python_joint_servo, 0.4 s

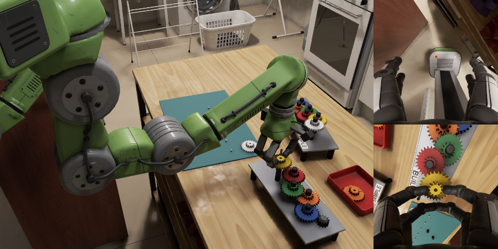R joints 39 -9 76 46 118 150 -79, 422 -472 118, 0 0 -100, -93 37 0, 21, tips 19 -18 130, 18 19 130, -18 6 130, -18 -5 130. L joints -12 -47 81 84 105 165 -153, 363 138 106, 0 0 -100, 0 -100 0, 126, tips 18 74 147, 18 -74 147, -18 -74 147, -18 74 147. Torso joints 753. Base. Camera -285 -589 762, 70 37 -61, 44 -90 -4
right.servo_j([0.673, -0.155, 1.335, 0.802, 2.057, 2.620, -1.372])
right.gripper.move(0.021)
right.move_thumb(0.019, -0.018, 0.130)
right.move_index(0.018, 0.019, 0.130)
right.move_middle(-0.018, 0.006, 0.130)
right.move_ring(-0.018, -0.005, 0.130)
left.servo_j([-0.206, -0.818, 1.414, 1.467, 1.833, 2.875, -2.674])
left.gripper.move(0.126)
left.move_thumb(0.018, 0.074, 0.147)
left.move_index(0.018, -0.074, 0.147)
left.move_middle(-0.018, -0.074, 0.147)
left.move_ring(-0.018, 0.074, 0.147)
torso.move(0.753)
base.move(0.000, 0.000, 0.000)

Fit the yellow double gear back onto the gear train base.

right.servo_j([0.672, -0.152, 1.289, 0.830, 2.084, 2.587, -1.345])
right.gripper.move(0.006)
right.move_thumb(0.018, -0.009, 0.126)
right.move_index(0.018, 0.006, 0.124)
right.move_middle(-0.018, -0.006, 0.123)
right.move_ring(-0.018, 0.006, 0.123)
